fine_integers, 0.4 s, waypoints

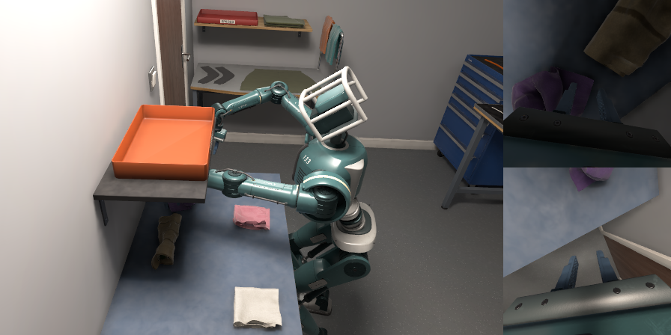R 572 -226 111, 18 1 -98, 98 -1 18, 35. L 639 109 35, -4 -2 -100, 80 60 -4, 39. Base. Camera 148 1209 1028, 13 -82 -56, -98 -19 6
57196,-22582,11118,21427,21168,2033,3537,63888,10902,3526,-13938,-27885,504,3853,0,0,0

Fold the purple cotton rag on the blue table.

57190,-22585,11122,21430,21168,2043,3537,63292,10622,1283,-13933,-27898,519,3853,-1,9,0
